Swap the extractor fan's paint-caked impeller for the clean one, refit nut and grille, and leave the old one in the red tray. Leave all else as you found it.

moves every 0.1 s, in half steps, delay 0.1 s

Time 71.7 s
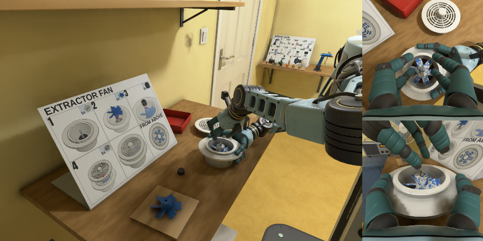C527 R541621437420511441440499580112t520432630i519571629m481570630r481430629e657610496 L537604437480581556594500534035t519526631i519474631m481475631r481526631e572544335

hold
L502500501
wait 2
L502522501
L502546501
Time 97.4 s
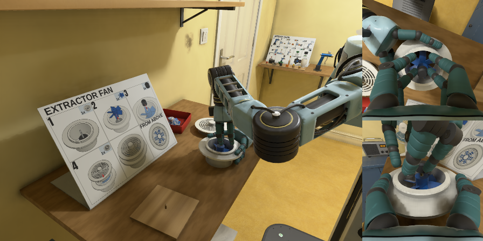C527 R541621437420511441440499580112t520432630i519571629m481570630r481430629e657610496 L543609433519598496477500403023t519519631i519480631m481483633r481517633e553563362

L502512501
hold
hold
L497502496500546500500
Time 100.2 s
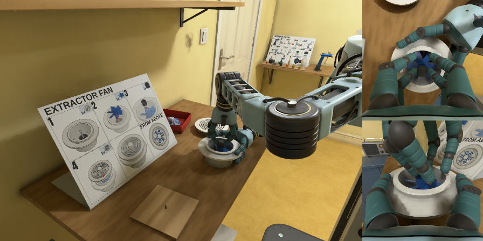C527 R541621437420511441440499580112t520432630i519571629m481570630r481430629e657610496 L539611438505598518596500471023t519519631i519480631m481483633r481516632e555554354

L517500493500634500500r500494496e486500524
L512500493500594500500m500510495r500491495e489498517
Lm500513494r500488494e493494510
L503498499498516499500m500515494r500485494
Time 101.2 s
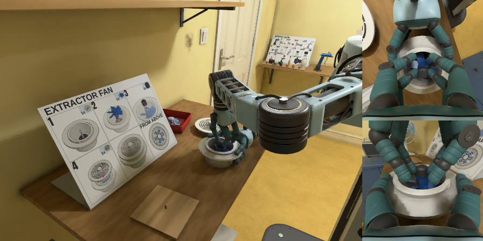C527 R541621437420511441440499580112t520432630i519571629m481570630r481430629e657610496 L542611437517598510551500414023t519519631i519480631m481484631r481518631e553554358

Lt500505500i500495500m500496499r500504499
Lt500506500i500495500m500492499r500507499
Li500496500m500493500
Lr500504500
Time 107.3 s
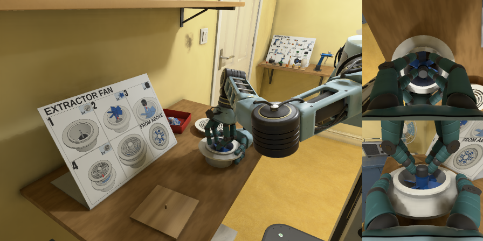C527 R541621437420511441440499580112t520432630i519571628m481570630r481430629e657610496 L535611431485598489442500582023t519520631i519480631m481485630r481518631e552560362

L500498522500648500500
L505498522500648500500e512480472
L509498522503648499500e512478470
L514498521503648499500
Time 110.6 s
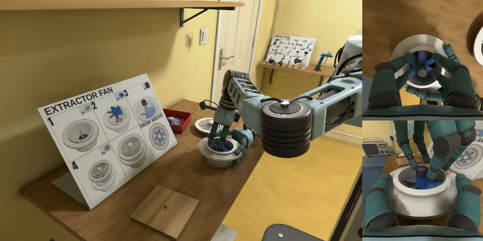C527 R541621437420511441440499580112t520432630i519571629m481570630r481430629e657610496 L534611435482598503515500599035t519526631i519474631m481474631r481526631e553556357

L508498484499352502500
L514500485498352499500
L517500488498352499500e490512529
L518500491498352499500
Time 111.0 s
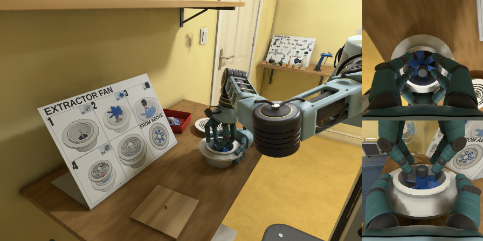C527 R541621437420511441440499580112t520432630i519571629m481570630r481430629e657610496 L535611431486598488432499574035t519526631i519474631m481474631r481526631e552560362

L518500495497352501500
L521500499500352500500
L521500503500352500500
L521498508500352500500
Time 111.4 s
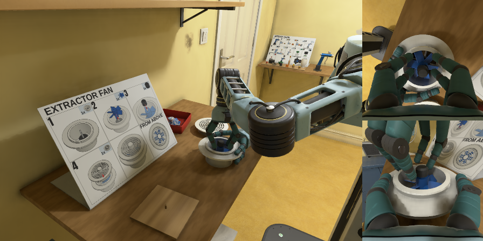C527 R541621437420511441440499580112t520432630i519571629m481570630r481430629e657610496 L539611430501598481400500494035t519526631i519474631m481474631r481526631e551562365

L517500511498352499500
L513500513498360499500
L508500511498402499500
hold
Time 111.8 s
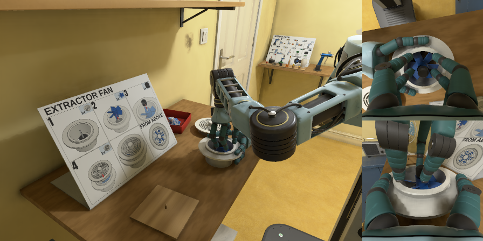C527 R541621437420511441440499580112t520432630i519571629m481570630r481430629e657610496 L542611432515598489441500419035t519526631i519474631m481474631r481526631e552564364

L504498502500484500500
L502500501
hold
hold
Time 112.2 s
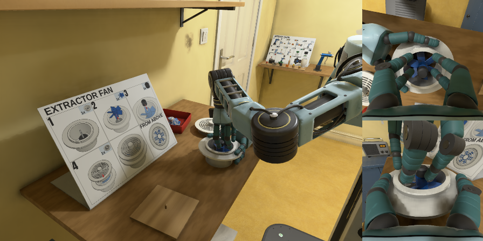C527 R541621437420511441440499580112t520432630i519571629m481570630r481430629e657610496 L542611432517598492461499408035t519526631i519474631m481474631r481526631e552564363

hold
Lt500494500i500506500m500507500r500492501
L502498501m500517497r500485498
Lm500520494r500481494
Lm500519493r500486495
Lm500519492r500486498
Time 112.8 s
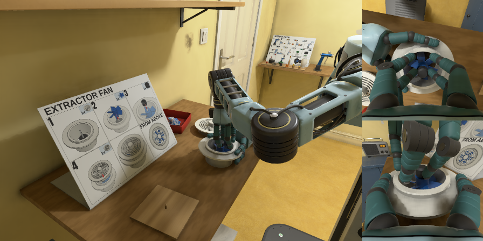C527 R541621437420511441440499580112t520432630i519571629m481570630r481430629e657610496 L542611432517598492461499408025t519520631i519479631m481483631r481518631e552564363

Lr500481492
hold
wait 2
L496498496500548500500
L492498489502598501500
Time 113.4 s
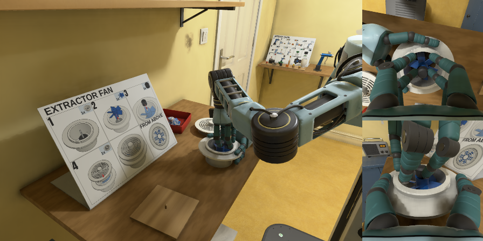C527 R541621437420511441440499580112t520432630i519571629m481570630r481430629e657610496 L542611432517598491455500411024t519520631i519480631m481484630r481518631e552564364

L488498488502634501500
L485498490500646500500
L482498496500648500500
L480498499499650502500
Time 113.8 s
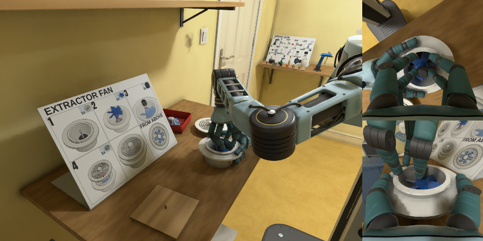C527 R541621437420511441440499580112t520432630i519571628m481570630r481430629e657610496 L540611430507598483407500462023t519520631i519480631m481484631r481518631e552563365

L480498504499650502500e496480494
L483498507499650502500
L485498513500650500500
L488498516500650500500
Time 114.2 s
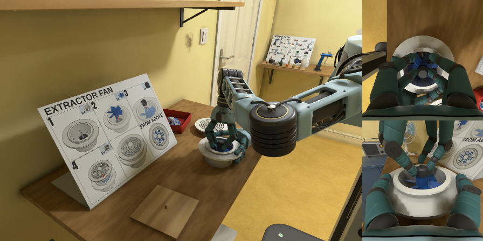C527 R541621437420511441440499580112t520432630i519571628m481570630r481430629e657610496 L536611430491598483412500548023t519520631i519480631m481484631r481518631e551561364

L491498518502650501500
L496498522502648501500
L502498523502648501500
L506498523500650500500
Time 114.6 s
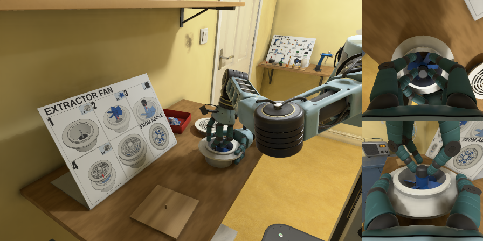C527 R541621437420511441440499580112t520432630i519571628m481570630r481430629e657610496 L534611433481598496482500598023t519520631i519480631m481483631r481517630e552558360

L510498521500650500500
L515498519503650499500
L519498516503650499500
L521498512503650499500
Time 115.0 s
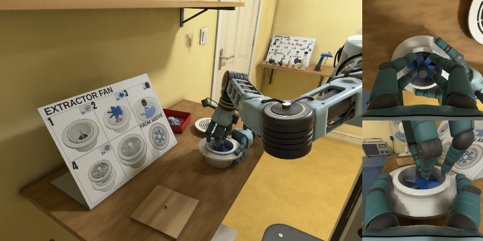C527 R541621437420511441440499580112t520432630i519571629m481570630r481430629e657610496 L535611437485598512566501576023t519520631i519480631m481483631r481517630e554556356

L522498509501648498500e502486492
L522498504501648498500
L523498498501648498500
L522498495501650498500
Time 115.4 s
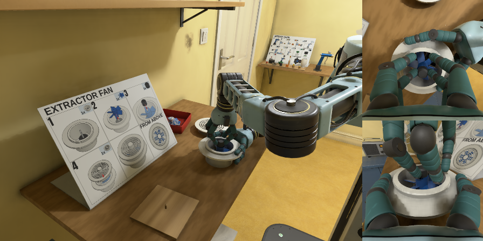C527 R541621437420511441440499580112t520432630i519571629m481570630r481430629e657610496 L538611439500598519600500497023t519520631i519480631m481483631r481517630e555554354

L521498490501650498500
L517498488501640498500
L512498490500598500500
L507498495500552500500
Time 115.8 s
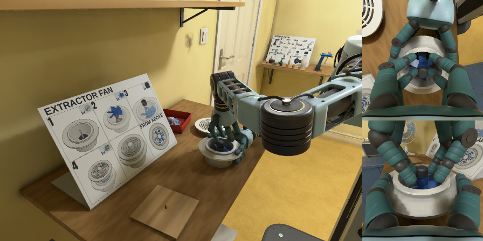C527 R541621437420511441440499580112t520432630i519571629m481570630r481430629e657610496 L542611437515598512563500422023t519520631i519480631m481483631r481517630e554555356

hold
hold
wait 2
Lm500510497r500491497
L500498500500492500500m500499500r500501500
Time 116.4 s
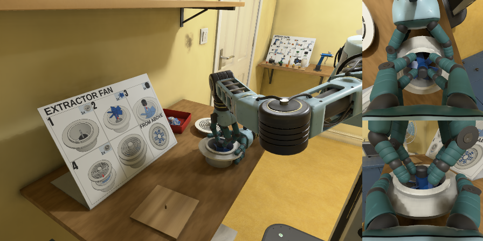C527 R541621437420511441440499580112t520432630i519571629m481570630r481430629e657610496 L542611436517598510551500414023t519520631i519480631m481483631r481517630e553555357

L496498504500450500500t500502500i500498500m500498500r500502500
L491500509498402499500t500505500i500495500m500496500r500504500
L487500509498370499500t500505500i500495500m500493500r500506500
L485500508500356500500t500504500i500496500
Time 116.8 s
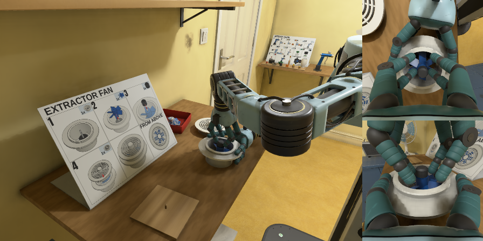C527 R541621437420511441440499580112t520432630i519571629m481570630r481430629e657610496 L541611437512598515578500437029t519523631i519478631m481480631r481520631e554555356

L483498507500354500500
L483498503500352500500r500502500e504494491
L483500498500352500500
L483500494499352502500
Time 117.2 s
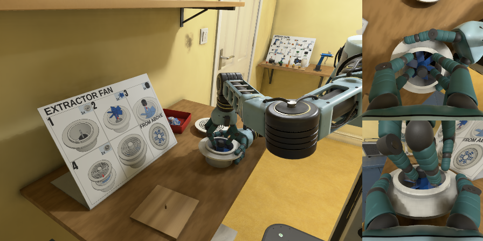C527 R541621437420511441440499580112t520432630i519571629m481570630r481430629e657610496 L537611438497598518598499520035t519526631i519475631m481475631r481525631e555555354

L487500489499352502500
L487500485499352502500
L493500483499352502500
L495498482499352502500
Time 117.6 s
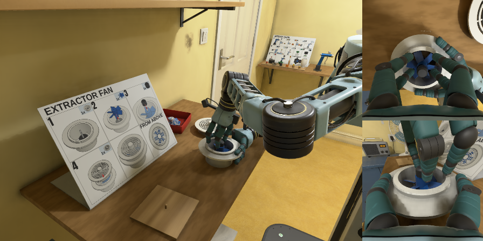C527 R541621437420511441440499580112t520432630i519571629m481570630r481430629e657610496 L534611436484598509546500589035t519526631i519475631m481474631r481525631e554555355

L500498482499352502500
L504500482499352502500e485510530
L509500482499352502500
L512498484499352502500
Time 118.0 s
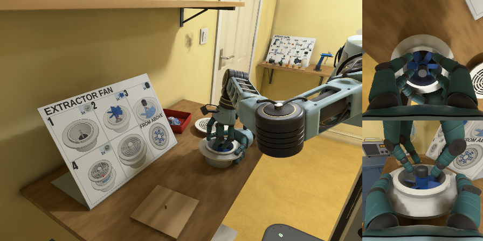C527 R541621437420511441440499580112t520432630i519571629m481570630r481430629e657610496 L534611432483598493460500592035t519526631i519475631m481474631r481525631e552558360

L517498488498352499500
L518500491498352499500
L520500496498352499500
L521500499500352500500
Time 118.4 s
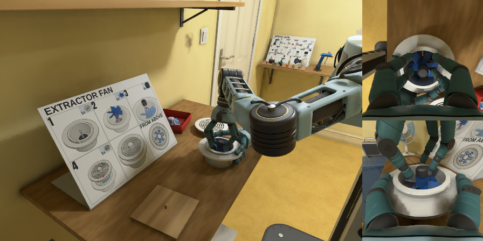C527 R541621437420511441440499580112t520432630i519571629m481570630r481430629e657610496 L537611430495598482404500527035t519526631i519475631m481474631r481525631e551560364

L521500503500352500500
L519500507498352499500
L517500511498352499500
L515500514498360499500
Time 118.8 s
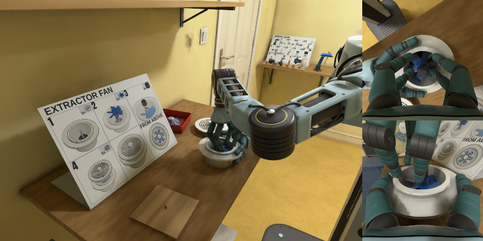C527 R541621437420511441440499580112t520432630i519571629m481570630r481430629e657610496 L541611431511598485419500442035t519526631i519475631m481474631r481525631e551563365

L510498512500402500500
hold
L501498503500484500500
L502500501
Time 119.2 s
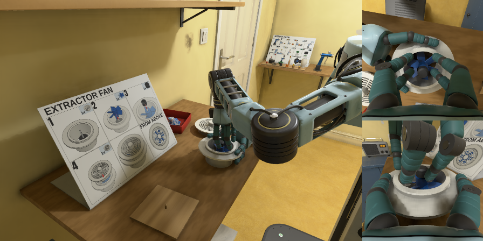C527 R541621437420511441440499580112t520432630i519571629m481570630r481430629e657610496 L542611432517598492460500408035t519526631i519475631m481474631r481525631e553564363

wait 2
Lt500494500i500506500m500511501r500491502
Lm500520494r500481494
Lm500520494r500481494
Lm500519492r500481493
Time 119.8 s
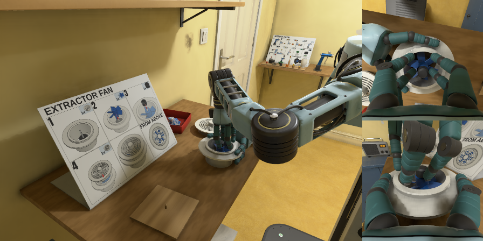C527 R541621437420511441440499580112t520432630i519571629m481570630r481430629e657610496 L542611432518598492461500408027t519522631i519478631m481482631r481519631e553564363

Lm500519492r500481492
hold
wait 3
L496498496500548500500
L492498489500598500500e490486511
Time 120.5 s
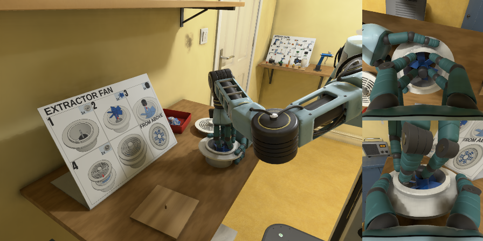C527 R541621437420511441440499580112t520432630i519571629m481570630r481430629e657610496 L543611432518598492459500409023t519520631i519480631m481484630r481518631e553564363

L487498489500634500500e489486513
L485498490500646500500
L483498494500648500500
L481498497500648500500
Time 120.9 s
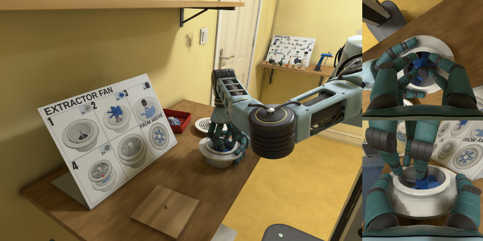C527 R541621437420511441440499580112t520432630i519571629m481570630r481430629e657610496 L539611430505598481404500473023t519520631i519481631m481484630r481518630e551562365

L481498502502648501500
L483498507502648501500
L485498513502648501500
L488498516499648502500
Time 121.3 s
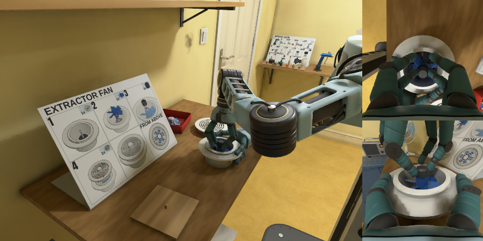C527 R541621437420511441440499580112t520432630i519571629m481570630r481430629e657610496 L536611430491598483413500548023t519520631i519481631m481484630r481518630e551561364

L491498518500648500500
L494498521502648501500
L500498522502648501500
L505498522502650501500
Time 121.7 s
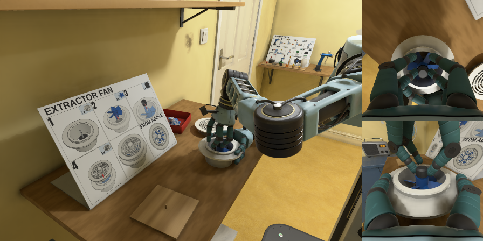C527 R541621437420511441440499580112t520432630i519571629m481570630r481430629e657610496 L534612433482598496482500598023t519520631i519481631m481484630r481517630e552558360

L510498521502650501500
L513498520501648498500e511480474
L517498515501648498500
L520498514501648498500
